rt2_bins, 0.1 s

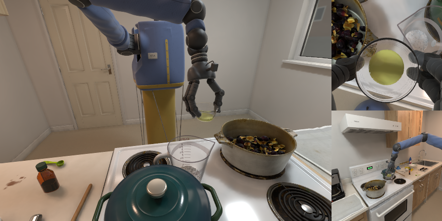R 811 104 222, 38 7 -92, 24 -97 3, 72, tips 0 -49 176, 15 45 178, -15 46 178. Camera 1323 -110 464, -91 11 -41, 13 99 -4

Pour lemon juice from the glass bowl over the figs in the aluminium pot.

0 129 147 126 129 138 131 159 128 128 128 128 128 128 128 128 128
